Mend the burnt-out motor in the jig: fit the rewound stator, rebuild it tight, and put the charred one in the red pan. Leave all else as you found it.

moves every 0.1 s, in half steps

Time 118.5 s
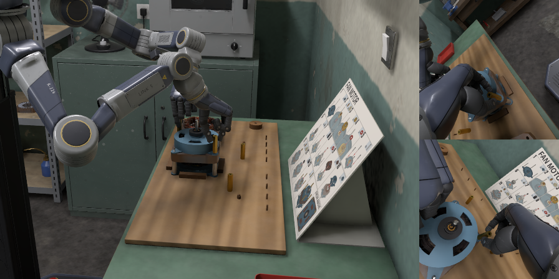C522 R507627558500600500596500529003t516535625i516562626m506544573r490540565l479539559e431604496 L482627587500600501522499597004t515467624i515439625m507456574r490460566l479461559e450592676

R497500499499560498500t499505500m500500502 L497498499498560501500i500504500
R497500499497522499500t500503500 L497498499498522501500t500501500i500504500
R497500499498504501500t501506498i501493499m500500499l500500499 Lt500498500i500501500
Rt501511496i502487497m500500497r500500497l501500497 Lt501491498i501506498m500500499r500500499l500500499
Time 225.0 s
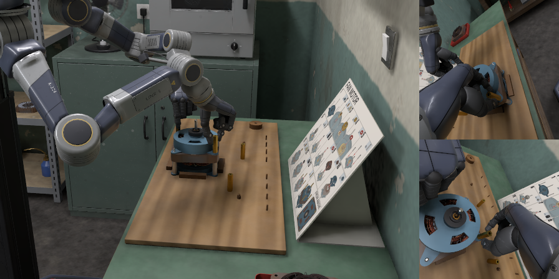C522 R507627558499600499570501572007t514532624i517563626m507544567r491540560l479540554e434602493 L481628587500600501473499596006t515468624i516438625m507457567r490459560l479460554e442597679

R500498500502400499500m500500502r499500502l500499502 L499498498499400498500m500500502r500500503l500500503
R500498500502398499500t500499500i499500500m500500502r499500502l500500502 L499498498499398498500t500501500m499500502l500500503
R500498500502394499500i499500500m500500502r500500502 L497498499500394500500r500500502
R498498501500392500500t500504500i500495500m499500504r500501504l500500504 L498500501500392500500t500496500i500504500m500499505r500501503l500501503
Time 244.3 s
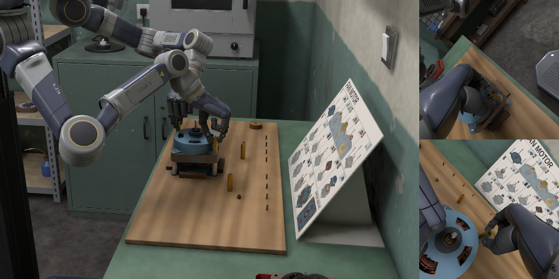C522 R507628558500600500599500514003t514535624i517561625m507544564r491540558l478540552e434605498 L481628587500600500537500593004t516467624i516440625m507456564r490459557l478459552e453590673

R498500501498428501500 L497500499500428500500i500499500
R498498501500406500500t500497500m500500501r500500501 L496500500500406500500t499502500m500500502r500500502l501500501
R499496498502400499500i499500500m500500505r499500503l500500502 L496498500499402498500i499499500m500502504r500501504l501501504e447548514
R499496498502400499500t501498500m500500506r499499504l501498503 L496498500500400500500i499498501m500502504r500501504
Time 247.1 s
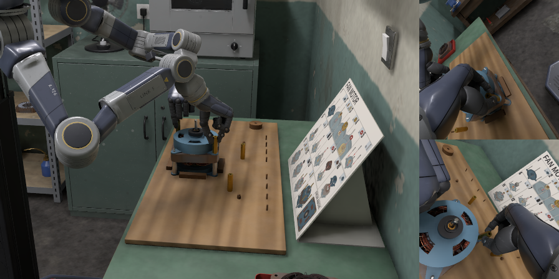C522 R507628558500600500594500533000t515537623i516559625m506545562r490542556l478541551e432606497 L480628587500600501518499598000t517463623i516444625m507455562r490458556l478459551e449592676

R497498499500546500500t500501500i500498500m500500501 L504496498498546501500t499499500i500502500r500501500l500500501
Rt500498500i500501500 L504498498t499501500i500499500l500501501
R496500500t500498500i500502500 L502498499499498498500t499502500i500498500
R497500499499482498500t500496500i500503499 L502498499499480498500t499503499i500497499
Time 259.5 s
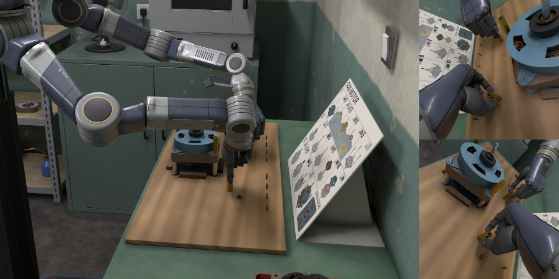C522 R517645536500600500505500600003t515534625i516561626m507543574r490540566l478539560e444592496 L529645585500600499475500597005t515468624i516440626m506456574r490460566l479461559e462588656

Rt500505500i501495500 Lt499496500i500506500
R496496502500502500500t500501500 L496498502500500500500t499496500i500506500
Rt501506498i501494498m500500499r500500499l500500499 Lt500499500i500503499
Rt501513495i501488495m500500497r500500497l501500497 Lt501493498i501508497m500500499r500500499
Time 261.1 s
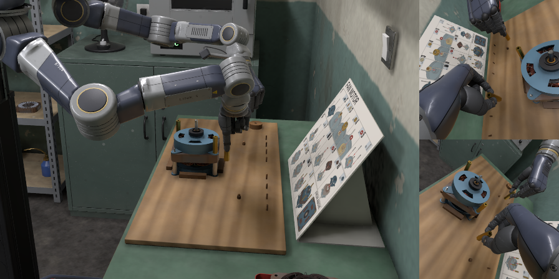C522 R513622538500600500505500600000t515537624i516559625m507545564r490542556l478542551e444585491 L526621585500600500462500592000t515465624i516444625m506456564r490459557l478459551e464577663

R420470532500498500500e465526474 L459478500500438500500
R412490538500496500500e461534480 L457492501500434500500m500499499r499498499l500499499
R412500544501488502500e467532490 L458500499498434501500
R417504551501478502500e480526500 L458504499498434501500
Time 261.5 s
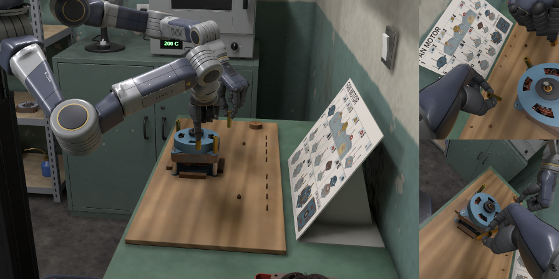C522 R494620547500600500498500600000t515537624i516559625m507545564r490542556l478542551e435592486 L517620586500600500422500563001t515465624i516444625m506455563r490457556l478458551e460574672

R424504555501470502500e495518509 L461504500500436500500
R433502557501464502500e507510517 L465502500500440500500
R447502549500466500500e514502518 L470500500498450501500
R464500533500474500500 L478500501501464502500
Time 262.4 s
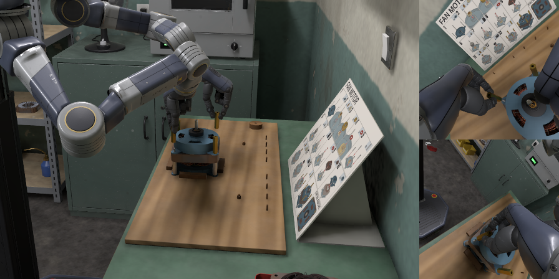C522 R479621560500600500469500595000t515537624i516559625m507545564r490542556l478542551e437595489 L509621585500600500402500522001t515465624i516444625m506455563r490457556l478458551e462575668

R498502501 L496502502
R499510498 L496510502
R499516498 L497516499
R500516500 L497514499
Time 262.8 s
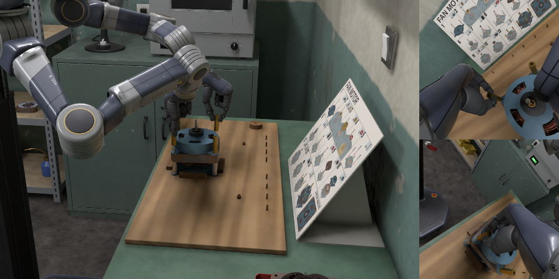C522 R480623560500600500469500595000t515537624i516559625m507545564r490542556l478542551e436596489 L509623586500600500402500522001t515465624i516444625m506455563r490457556l478458551e462576668

R498512501 L497512499
R497508499 L498510501
R497508499 L498508501
R498508501 L498508501
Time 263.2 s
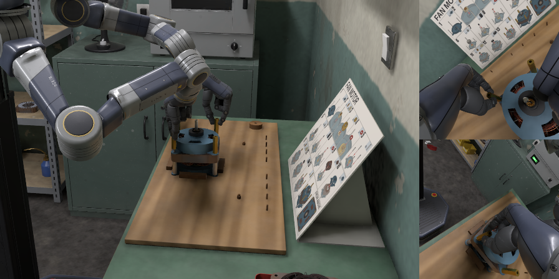C522 R480626560500600500470500595000t515537624i516559625m507545564r490542556l478542551e435597490 L509626585500600500402500522001t515465624i516444625m506455563r490457556l478458551e461578668

R498506501 L498506501
hold
hold
hold
R497500499 L496500500
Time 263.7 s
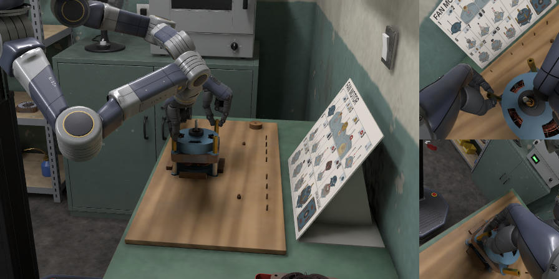C522 R480626560500600500470500595000t515537624i516559625m507545564r490542556l478542551e435598490 L509627586500600500402500522001t515465624i516444625m506455563r490457556l478458551e461578668

R497502497
R498504496 L496502500
R499504498499506498500 L496502500500506500500
R497502499499538498500 L496502502500538500500
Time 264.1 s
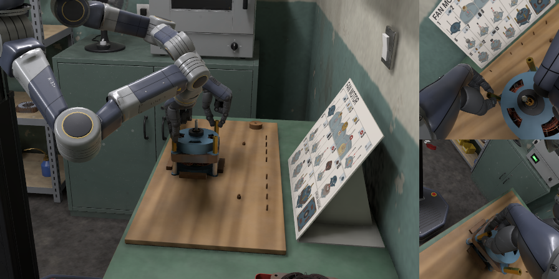C522 R480627559500600500471500596000t515537624i516558625m507545564r490542556l478542551e434598489 L509627585500600500403500523001t515465624i516443625m506455563r490457556l478458551e461578668

R497502499500572500500 L496500500500572500500e483482540
R497502499500584500500 L496500500500582500500
R497502499500582500500e446534491 L496500502500580500500e493470525
R497502499500578500500 L496500502500576500500
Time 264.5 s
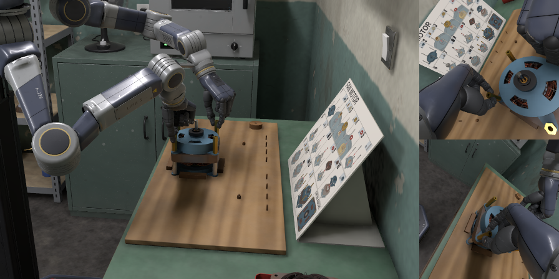C522 R480627559500600500528500596000t515537624i516558625m507545564r490542556l478542551e422606487 L509627585500600500431499572000t514464624i516443625m506455563r490457556l478458551e458573676

R497502499500574500500 L498500501500574500500
R497502499500576500500t503515495m500501499r500501500 L498500501498576501500
R498502501500580500500 L496500502498580501500
R498502501500586500500 L498500501500586500500
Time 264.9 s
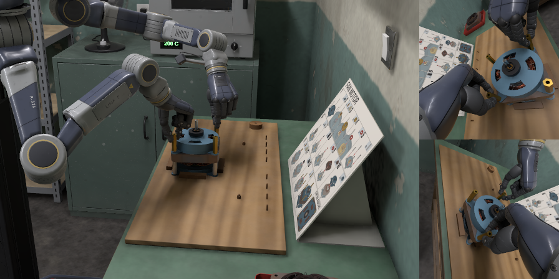C522 R480627559500600501571500571000t515537624i516558625m507545563r490542556l478542551e415613491 L509627585500600500474500597001t515464624i516443625m506455563r490457556l478458551e459576672

R497502499498590501500 L498500501500590500500e537496434
R497502499498592501500 L498500501500590500500
R498502501497592499500 L498500501500592500500
R498502501499586498500e545500553 L498498501500586500500
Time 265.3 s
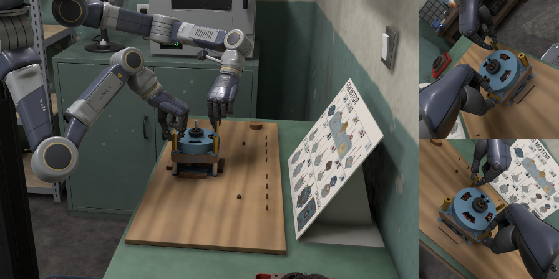C522 R480627560500600500600500503000t515537624i516558625m507546563r490543556l478542551e419618502 L509627586499600500548500587001t515465624i516443625m506455563r490457556l478458551e467575656

R497500499500556500500 L498498501502552499500
R497500499 L498498501502518499500
hold
hold
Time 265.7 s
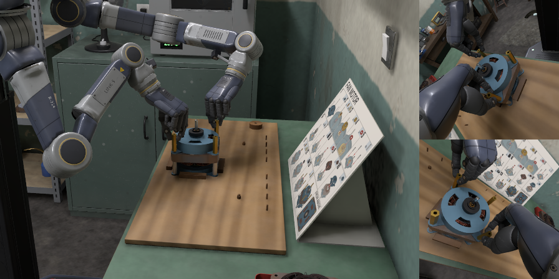C522 R480627559500600501598500478000t515537624i516558625m507546563r490543556l478542551e423617506 L509627586499600500568500574001t515465624i516443625m506455563r490457556l478458551e469573648

hold
hold
R497498499t501508497i501492497 L498498501499498498500t501491497i501509497
R498496496500498500500t499500500i500499500 L498496501t499500500i500501500
Rt500499500i500501500 L498496501500498500500t500502500i500499500
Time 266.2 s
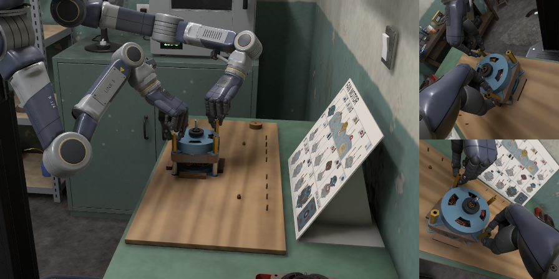C522 R480627559500600500598500479002t515535624i516559625m507546563r490543556l478542551e423617506 L509627586500600500567500574003t515466624i516442626m506455563r490457556l478458551e469573649

R499498498499490498500t500498500i500503500 L498498501500490500500t500503500i500498500
R499498498500454500500t500497500i499504500 L497500499502454499500t501504500i500497499e485508550
R498498501500416500500t500497500 L498500501502416499500t500503500
R498498501499400498500i500501500e465486439 L496498502499400498500t500501500i499498500e459518596
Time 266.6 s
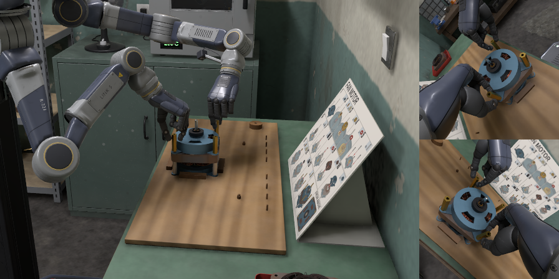C522 R480627559500600500597500522008t515532624i515563626m507546563r490543556l478542551e418617500 L509627586500600501529499596008t515470624i516438625m506455563r490457556l478458551e466575659

R498498501499400498500t500498500m500499503r500499502l500499502 L496498500497400499500
R499498498502408499500i500501500r500497503l500499503 L497498499497408499500e467494564
R500498500503416501500m500499507r500498506l501497504 L499498498499416498500i500499500m500500502r500501502l500501501
R500498500502420499500m500500503r500499504l501499505 L497498499500420500500t500501500m500503504r501503503l501503503e481504528
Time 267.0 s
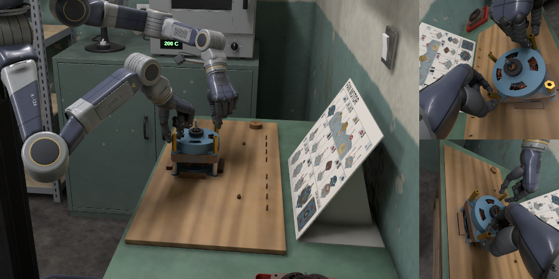C522 R480627559500600499562501579009t515530624i515564626m507544568r490540561l479539555e417611489 L509627586500600501462499593008t515469624i515437626m506455564r490458557l478459551e459573674

R500498500502420499500m500498505 L495500498498420501500m500500505r500502506l500501504e480544509
R498498501500420500500m499499504r500500502l500500503 L495498498497420499500m500502505r500501504l501502504e481570486
R498496501500416500500t500505500i501495500m499500505r500500504l500500503 L497498499499416498500t500496500i501506500m500500508r500500507l501501506e483588461
R498498501500406500500 L500498500502406499500r500500505e495578439
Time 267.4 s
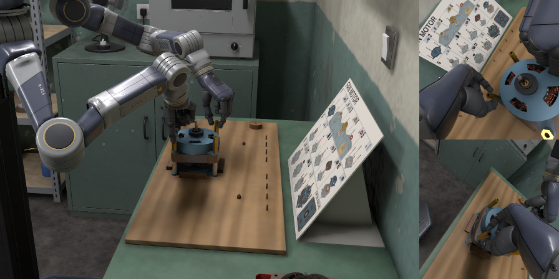C522 R480627559500600499502501600005t515533624i516562626m506543573r490540565l478539559e426602486 L509627585500600500415500552005t515468624i516439626m507457572r490460564l479461558e454587672

R500498500502414499500t500505500i500494500 L501500502502412499500t500496500
R500498500503450501500t500504499i500495499 L498500501502448499500
R498500501500484500500t500510497i501489496m500500498r500501498l500500498 L496500502500482500500t500496499i500507498r500500499
Rt501515494i503484493m500500497r500500497l501500497 Lt501489496i502513495m500500497r500500497l500500498
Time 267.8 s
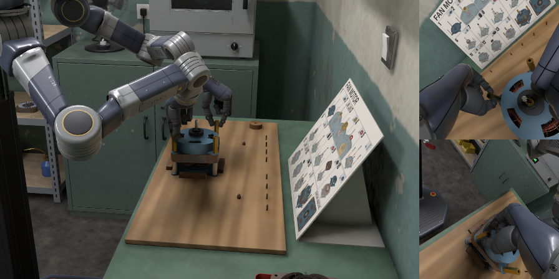C522 R480627559500600500470500595000t515536624i516558625m506544573r490541565l478539559e435597489 L509627585501600499402501522001t515466624i516442626m507457574r490460565l479461559e455593664

R496498500500518500500t501515494m500500497r500500497 L496500502503518501500t502484494i503517493l501500497
R497498499500558500500t502516494i503484494m500500497r500500497l501501497 L496500502503558501500m500500497r500500497
R497498499500588500500m500500497r500500497 L496500502501586502500m500500497r500500497l501499497e488478547
R496498500500592500500m500500497r500500497l500500498 L496500502500592500500i503516494m500500497r500500497
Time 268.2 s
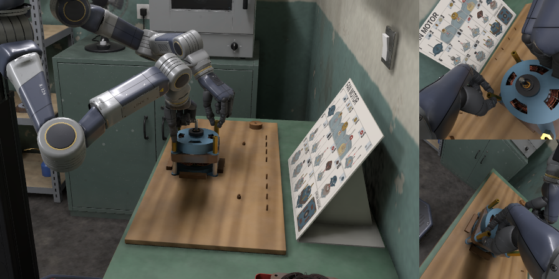C522 R480627559500600500517500599000t515537624i517558625m506544569r490540561l479540555e427602486 L509627585500600501423499563000t516464623i516443625m507456570r490460561l479461555e454591670

R496498500500590500500m500500497r500500497l500500498 L496498502500590500500t501486495m500500497r500500497l500500498
R497498499500588500500 L496498502498590501500i502517493m500500497r500499497l500500498
R497498499500586500500m500500497r500501497l500501498 L498500501498590501500
R496498500499590498500 L498500501500590500500m500500497r500499498l500499498
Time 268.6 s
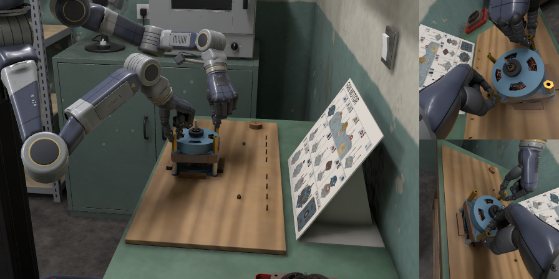C522 R480627559500600500569500573000t515537624i517558625m506544566r490541558l479541553e417611488 L509627585500600501471499596000t516464623i516443625m507456566r490459558l479460553e456587670

R496498502499596498500m500500497l500501498 L499498503500596500500
R496498502500602500500e522522551 L499498503498604501500e551464426
R498498501500606500500m500501498r500501499 L498500501499608503500m500499498r500499499l500499499
R498498501498598501500t502511497i501488496m500501499 L498498501500600500500t501490497i502512496m500499499e548446401
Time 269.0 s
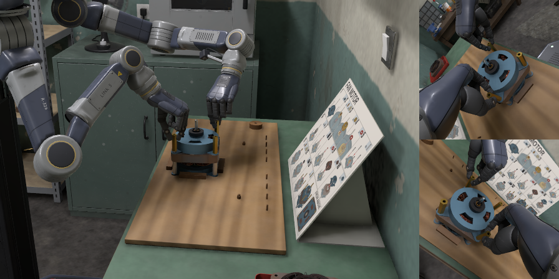C522 R480627559500600501600500495000t515536624i517558625m506545563r490542556l478542551e419616499 L509627586500600500554500584000t516465623i516443625m507456563r490458557l478459551e465581655

R498498501498558501500t500503499i500497499m500500501 L498498501500558500500t500497499i501503499m500500501r499500500
Rt500499500i500501500r500499501 Lt500501500i500499500m500501501r500501501l500501501
Rt500499500i500503500 Lt499502500i500498500
R498500501500488500500t500498500i500504500 L498498501500488500500t499503500i499497500
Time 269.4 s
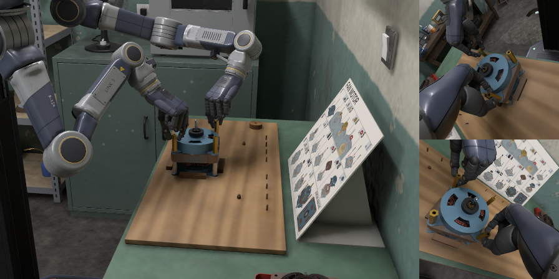C522 R480627559500600500598500479003t514534624i516560625m506544564r490541557l478542551e423616504 L509627586500600500566500575003t516466624i516441626m507456564r490459558l478460552e468576648

R498500501500448500500t501498500e475498463 L498500501500450500500t499503500
R498500501498412501500t501498499 L498500501502414499500t500501500e465532585
R496498502500398500500 L496498500500398500500i500498500m500500502r500500502l501500502
R496498502500396500500 L496498500497396499500e454526579
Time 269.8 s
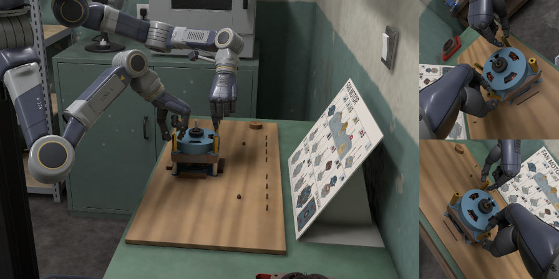C522 R480627559500600499590501543007t515532623i516563625m506544564r490541557l478542551e417615494 L509627586500600501507499600006t516468624i515438626m507456565r490459559l479460553e462582663

R497498499502400499500t500499501m500500502r500500502l500499503 L496498500497402499500t500501500m500499503
R499500498502404499500t500499501i499501500r500499506 L496498500498408501500i500499500m500499504r500501504l500500502e464532533
R500500500502406499500t500499501m500499507l501497504 L497500497500408500500m499499504r500501505e464568498
R500498500503402501500t500499500m500500505r500500503l501499504 L498498496499402498500m499499503e464590463
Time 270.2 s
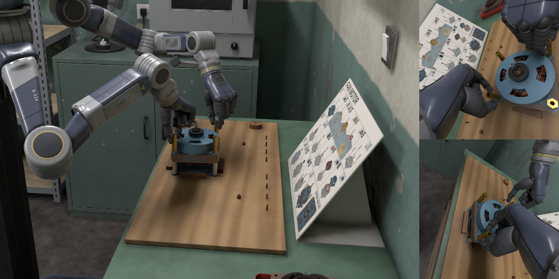C522 R480627559500600499538501592008t515531624i516564626m506543569r491540562l479539556e420606485 L509627586500600500440500580008t516469624i516436626m506455570r490460564l479460556e453591671

R498498501501400502500t500505500i500495500m500500507r499500504l501499505 L499498498500398500500t499497501i500506500m500501505r500500503l500501504e476574449
R498498501500398500500 L499500503500396500500m500501504
R499498503502416499500t500505500i500495500l500500502 L498500501502416499500t499497501
R499498503502458499500t500502499i500496498 L498500501502456499500t500498499i500504499
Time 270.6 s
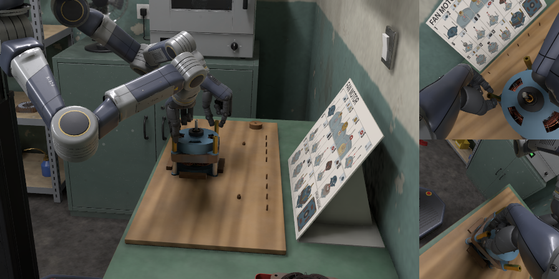C522 R480627559500600500474500596002t515534625i516560626m506544574r490540566l479539560e434597487 L509627585500600499403501526003t515467625i516441626m506456574r491460566l478461559e451602661

Rt501508497i501491496m500500498r500501498l500501498 L496500502t501492497i502510496m500500498r500499498l501500499
R496498500500498500500t502514494i503486494m500500497r500500497 Lt502485494i503515494m500500497r500500497l501500497
Rt502515495i503486495m500500497l501500497 Lt502484495i503516494m500500497
Ri502486495m500500497r500500497l501500498 Lt501485495m500500497r500500497l501500497
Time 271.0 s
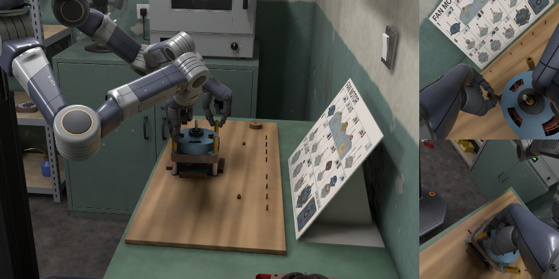C522 R480627559500600500472500596000t515536623i517558625m506544571r490540563l479539557e435596488 L509627586500600500403500523000t515465624i517443625m506456571r491460563l479461556e451602659

R496498500500522500500t502514495m500500497r500500497l501501498 L496498500500520500500i502516494m500500497r499500497
R497498499500562500500m500500497r500500497l500500498 L496500500501562502500m500500497l500500498e494486535
R497498499500590500500m500500497r500500497l500500498 L496500502501592502500m500500497r500500497l500500498
R496498500500598500500 L496498502500598500500
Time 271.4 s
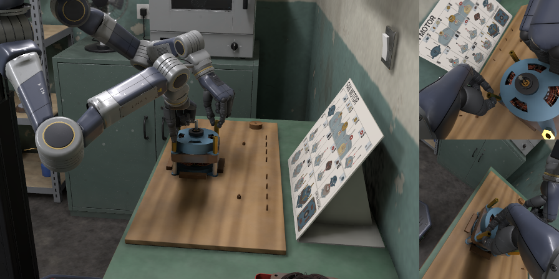C522 R480627559500600500521500598000t515537623i516558625m506544567r490540559l479540554e426601485 L509627585500600501426499567000t514464624i516443625m506456567r490460559l479461554e450599665

R496498500500598500500m500500497r500501497l500501498 L496498502500596500500t503486495m500500497r500499497l500499498
R497498499500598500500 L499500503498598501500
R497498499500598500500m500500497l500501498e477532523 L499500503498600501500m500500497
R496498502499602498500 L499498503498604501500r500499499l500499499
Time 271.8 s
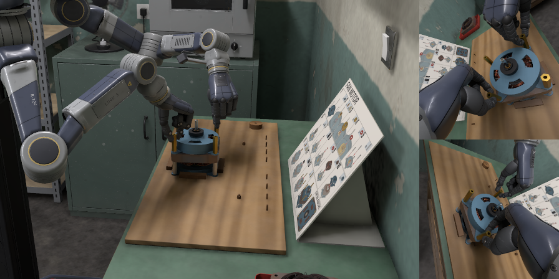C522 R480627559500600500582500557000t515537623i516559625m507544564r490541557l478541552e416610488 L509627586500600501491499600000t515464624i516443625m506456564r490459557l479460552e455593665

R496498502497608499500m500501498r500501499l500501499 L498498501500608500500
R498498501500610500500 L498500501500610500500
R498498501500604500500t502511496i502488496e554508568 L498498501499606503500t501489496i502513495m500499499r500499499
R496498502497568499500t501504499i501496499 L498498501499568503500t500496499i501505499m500499500r500499500
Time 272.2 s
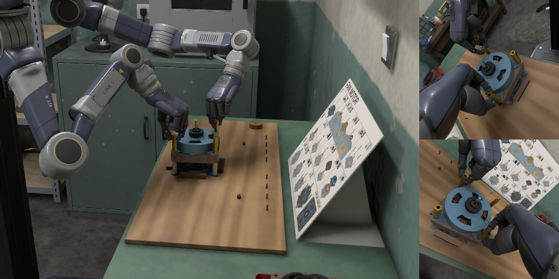C522 R480627559500600501599500483001t515536623i516558625m507545563r490542556l478542551e422615501 L509627585500600500564500577001t516465624i516443625m506455563r490458556l478459551e466582649

R498498501t500499500i500501500m500499501r500499500l500499500 Lt500501500i500499500m500500501r500501500
R498498501498502501500t500499500i499502500 Lt500502500i500498500m500501501
R498498501498492501500t500498500i499503500 L496498502502492499500t499503500i499497500m500501500
R498500501498458501500 L498500501502458499500t499503500e483518542
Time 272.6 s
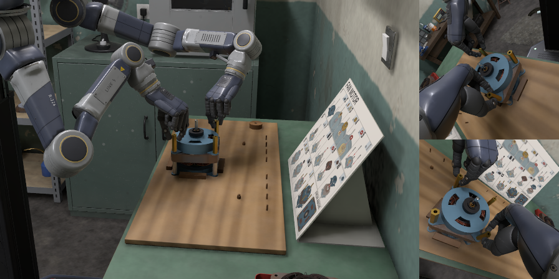C522 R480627559500600500599500486004t514534624i515561625m507544564r490541556l478541551e424615503 L509627585500600501562500579005t516468624i515440626m507456564r490459557l478459551e467581647

R497500499500418500500i500501500 L498500501500418500500t500501500i500498500
R497498499500396500500m500500501r500500501l501500501e457482431 L496498502499398498500t500501500i500497499m500499503r500500503l501502502
R498498501500390500500t500499500m500500502r500500503 L496498500499392498500m500500504r500501504l500502505
R498500501500392500500r500500502l500500502 L496498500500392500500r500500506l500501505
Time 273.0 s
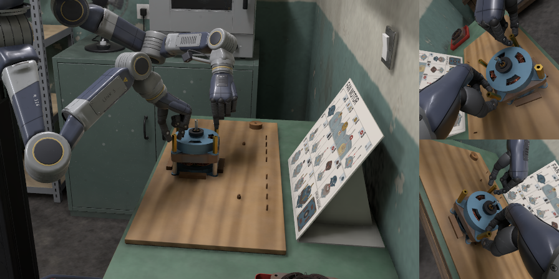C522 R480627559500600499581501558006t514533624i516562625m507544565r490540558l478541552e417611490 L509627586500600501489499599008t515469624i516437625m507456567r491460560l478461555e457591663

R499500498502394499500t501498500i500501500m500498503r500500502l501498502 L497498499498396501500i500499501m500502505l500500503e447566514
R499498498503396501500m500498504r500500502l501498503 L499500498497398499500t500501501r499499503l501500502e453570488
R500498500503398501500m499500508r500500506l501499505 L498500501500398500500m500500506r499500503l501500503
R499498503502398499500t500503501i500496501r500500506l500500505 L498498501502398499500t499496500i500506500
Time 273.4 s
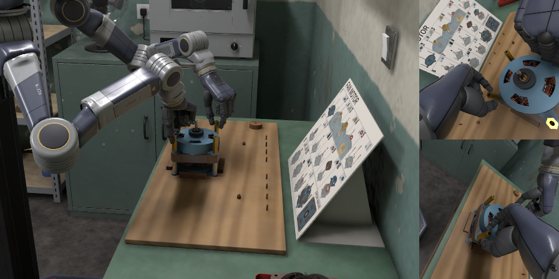C522 R480627559500600499516501599007t515531624i516563625m506543572r490540563l479539557e424601483 L509627586500600500423500563008t515470625i516436626m507457573r490460565l479461559e448603664

R499498503502398499500i500496500 L497500499502398499500t500494500i500507500
R498496501503422501500t500504500i500495500 L497500499500422500500t500498499i500503499
R498498501500462500500t500502499i500496499 L498500501500460500500t501493498i501507497m500500499l500500499
Rt501508497i502490497m500500498r500500498l500500499 L496500502t501487496i502512495m500500497r500500497l500500497
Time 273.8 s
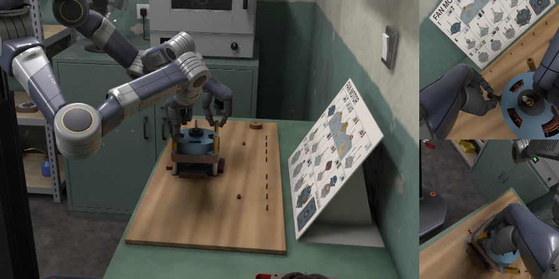C522 R480627559500600500470500595002t515534624i516559626m506543574r490540566l479539559e435595487 L509627586500600499402500522002t515466624i516442625m507456574r490460565l479461559e448606656

R496500500500502500500t501513495i503485494m500500497r500500497l501500497 L496500500503500501500t502482494i503515494
R497498499500530500500t502515495i503484494m500500497r500500497 L496500500503530501500m500500497r500500497l501499497
R497498499500572500500t502515495i502484494m500500497r500500497l501501497e450526476 L496500502502574499500t501485495m500500497r500500497e494486542
R497498499500600500500m500500497r500500497 L496498502500600500500m500500497l501499498
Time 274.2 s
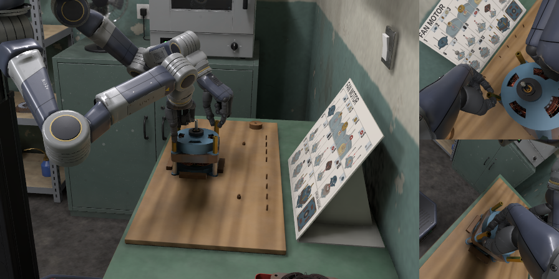C522 R480627559500600500506500600000t515536624i516558625m506544570r490540562l479540556e430598485 L509627586500600501417500555000t515464624i517442625m507456570r490460561l479460555e448605660

R497498499500606500500m500500497r500500497l500500498 L496498502500604500500t502485495m500500497r500499497l500500498
R497498499500606500500m500500497r500500497l500500498 L498500501498604501500m500500497l500500498
R497498499499604498500 L498500501498606501500
R497498499499606498500m500500497r500501498l500501498 L498498501498606501500m500500497r500499497l500499498
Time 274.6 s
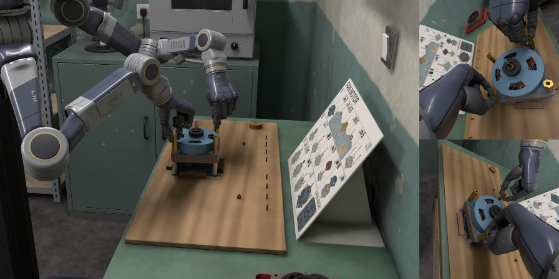C522 R480627559500600499569501573000t515536624i516558625m506544567r490540559l479540553e418607485 L509627586500600501471499596000t514464624i517442625m507456567r490459559l479460553e452598664

R497498499502608499500 L498498501501608502500
R497498499500610500500m500500497r499501498l500501498e526528561 L498498501501610502500
R496498500499612498500 L498500501498610501500t503485495m500499498r500499499l500499499
R496498502499590498500 L497498499498590501500
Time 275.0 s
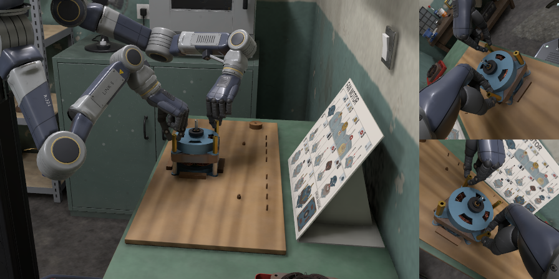C522 R480627559500600501600500490000t515536624i516558625m506544564r490541556l478541551e422614498 L509627586500600500558500581000t515464624i517442625m507456563r490458556l478458551e464586650

R496498502499546498500m500501499r500502499l500501500 L497496499500546500500
hold
Re510492498
R497498499498500501500
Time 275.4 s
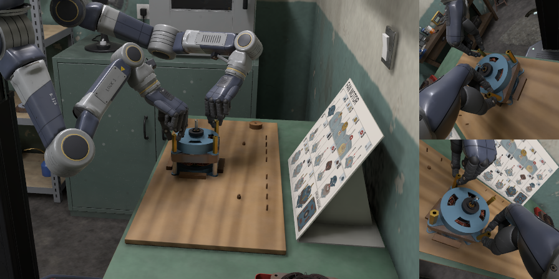C522 R480627559501600500598499478000t515536624i516558625m506545563r490543556l478542551e425614502 L509627586500600500567500574000t516464624i517442625m507455563r490457556l478458551e467582645

R497498499
hold
Rt501508498i501491497 Lt501491497i500508497
R498498501500498500500t500501500i500499500 L496498500500498500500t500499500i500501500
Rt500499500i500501500 Lt500501500i500499500
